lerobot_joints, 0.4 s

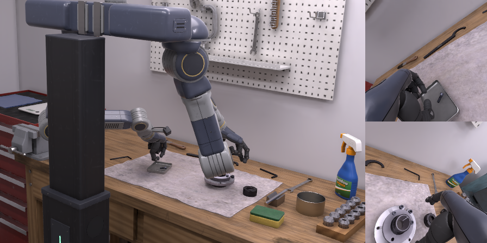R joints 31 21 -68 97 -15 -93 70, 473 -137 110, 0 0 -100, 82 -57 0, 96, tips 15 -12 123, 23 104 125, 6 106 125, -10 40 66, -21 39 60. L joints 93 20 -125 99 -19 -58 57, 446 165 44, 13 2 -99, -97 -20 -13, 6, tips 18 -32 106, 18 -62 108, 7 -43 74, -10 -40 66, -22 -39 59. Torso joints 788. Base. Camera -932 -956 677, 78 57 -26, 60 -80 4
{"right_j1.pos": 30.7, "right_j2.pos": 21.4, "right_j3.pos": -68.0, "right_j4.pos": 96.9, "right_j5.pos": -15.1, "right_j6.pos": -93.1, "right_j7.pos": 70.0, "right_grip.pos": 100, "right_thumb_x.pos": 15.1, "right_thumb_y.pos": -12.1, "right_thumb_z.pos": 123.0, "right_index_x.pos": 23.3, "right_index_y.pos": 103.6, "right_index_z.pos": 125.0, "right_middle_x.pos": 6.0, "right_middle_y.pos": 106.0, "right_middle_z.pos": 124.9, "right_ring_x.pos": -10.0, "right_ring_y.pos": 39.9, "right_ring_z.pos": 66.0, "right_little_x.pos": -21.4, "right_little_y.pos": 38.5, "right_little_z.pos": 59.7, "left_j1.pos": 92.8, "left_j2.pos": 20.1, "left_j3.pos": -125.5, "left_j4.pos": 99.2, "left_j5.pos": -19.3, "left_j6.pos": -58.2, "left_j7.pos": 56.6, "left_grip.pos": 6, "left_thumb_x.pos": 17.8, "left_thumb_y.pos": -32.0, "left_thumb_z.pos": 106.5, "left_index_x.pos": 18.1, "left_index_y.pos": -61.6, "left_index_z.pos": 108.1, "left_middle_x.pos": 6.5, "left_middle_y.pos": -43.5, "left_middle_z.pos": 74.5, "left_ring_x.pos": -9.9, "left_ring_y.pos": -40.1, "left_ring_z.pos": 65.7, "left_little_x.pos": -21.6, "left_little_y.pos": -39.2, "left_little_z.pos": 59.1, "t1.pos": 787.7, "forward.pos": 0.0, "left.pos": 0.0, "turn_left.pos": 0.0}

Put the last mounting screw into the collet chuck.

{"right_j1.pos": 30.8, "right_j2.pos": 21.3, "right_j3.pos": -68.0, "right_j4.pos": 96.8, "right_j5.pos": -15.2, "right_j6.pos": -93.0, "right_j7.pos": 70.0, "right_grip.pos": 100, "right_thumb_x.pos": 15.1, "right_thumb_y.pos": -12.1, "right_thumb_z.pos": 123.0, "right_index_x.pos": 23.3, "right_index_y.pos": 105.9, "right_index_z.pos": 124.0, "right_middle_x.pos": 6.1, "right_middle_y.pos": 106.2, "right_middle_z.pos": 124.9, "right_ring_x.pos": -10.1, "right_ring_y.pos": 40.0, "right_ring_z.pos": 65.9, "right_little_x.pos": -21.1, "right_little_y.pos": 38.6, "right_little_z.pos": 59.7, "left_j1.pos": 87.1, "left_j2.pos": 8.9, "left_j3.pos": -119.3, "left_j4.pos": 92.7, "left_j5.pos": -33.0, "left_j6.pos": -68.7, "left_j7.pos": 69.7, "left_grip.pos": 6, "left_thumb_x.pos": 17.8, "left_thumb_y.pos": -31.7, "left_thumb_z.pos": 106.6, "left_index_x.pos": 18.2, "left_index_y.pos": -61.5, "left_index_z.pos": 108.1, "left_middle_x.pos": 6.5, "left_middle_y.pos": -43.5, "left_middle_z.pos": 74.6, "left_ring_x.pos": -10.0, "left_ring_y.pos": -40.2, "left_ring_z.pos": 65.3, "left_little_x.pos": -21.4, "left_little_y.pos": -39.4, "left_little_z.pos": 58.8, "t1.pos": 788.6, "forward.pos": 0.0, "left.pos": 0.0, "turn_left.pos": 0.0}
